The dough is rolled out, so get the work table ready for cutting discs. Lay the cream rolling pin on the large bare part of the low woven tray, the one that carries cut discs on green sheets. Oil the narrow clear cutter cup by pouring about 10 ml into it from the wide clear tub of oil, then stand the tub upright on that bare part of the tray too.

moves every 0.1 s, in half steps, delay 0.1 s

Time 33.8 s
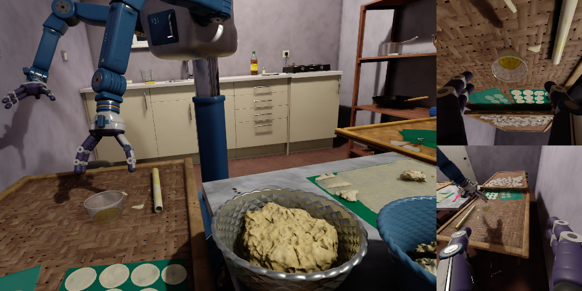C517 R319516495536537414407503463126t500425646i512574647m488574647e335425576 L419554409497589455600501496122t500570646i512431646m488431646e449429468

L515486517
hold
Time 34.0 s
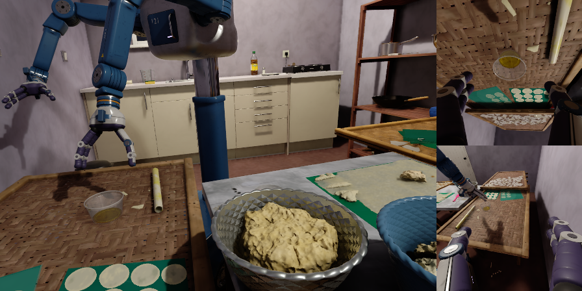C517 R319516495536537414407503463126t500425646i512574647m488574647e335425576 L420552410497590456600501496122t500570646i512431646m488431646e449427469

hold
hold
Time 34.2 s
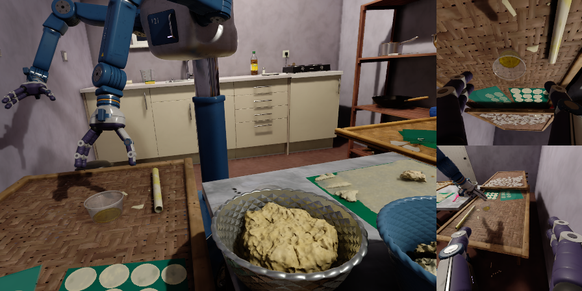C517 R319516495536537414407503463126t500425646i512574647m488574647e335425576 L420552410497590456600501497122t500570646i512431646m488431646e449427469

L511498512
hold
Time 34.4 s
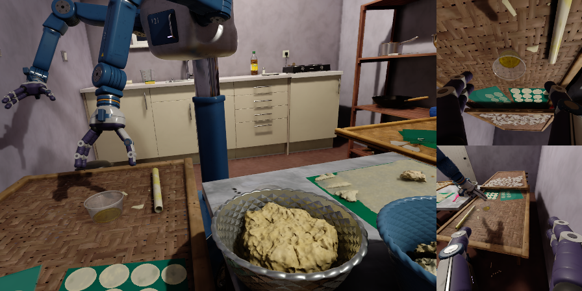C517 R319516495536537414407503463126t500425646i512574647m488574647e335425576 L420552410498590456600501497122t500570646i512431646m488431646e449427469

hold
hold
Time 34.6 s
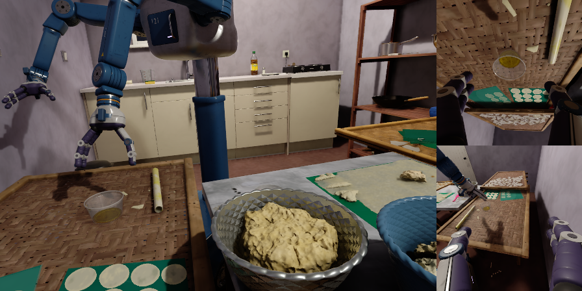C517 R319516495536537414407503463126t500425646i512574647m488574647e335425576 L420552410498590456600501497122t500570646i512431646m488431646e449427469

hold
hold
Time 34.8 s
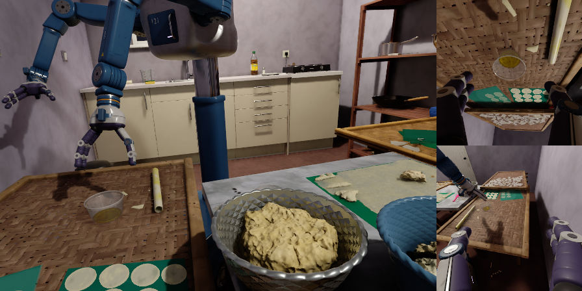C517 R319516495536537414407503463126t500425646i512574647m488574647e335425576 L420552410498590456600501497122t500570646i512431646m488431646e449427469

hold
hold
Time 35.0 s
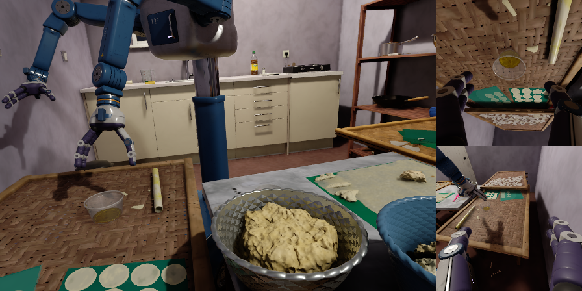C517 R319516495536537414407503463126t500425646i512574647m488574647e335425576 L420552410498590456600501497122t500570646i512431646m488431646e449427469

hold
hold
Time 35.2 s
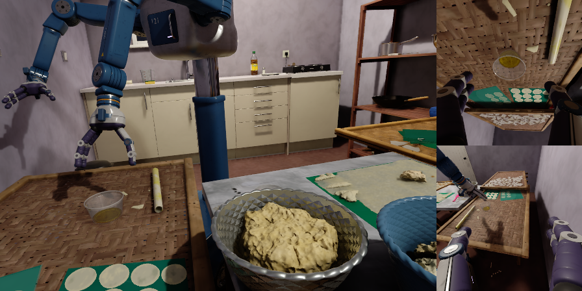C517 R319516495536537414407503463126t500425646i512574647m488574647e335425576 L420552410498590456600501497122t500570646i512431646m488431646e449427469

hold
hold
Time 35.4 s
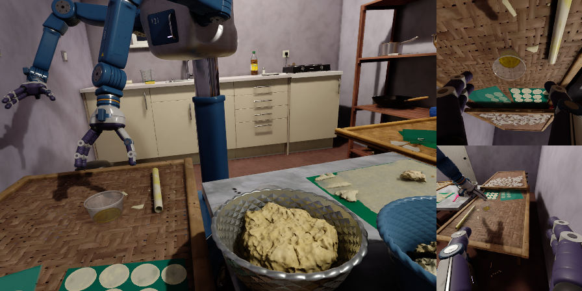C517 R319516495536537414407503463126t500425646i512574647m488574647e335425576 L420552410498590456600501497122t500570646i512431646m488431646e449427469

done
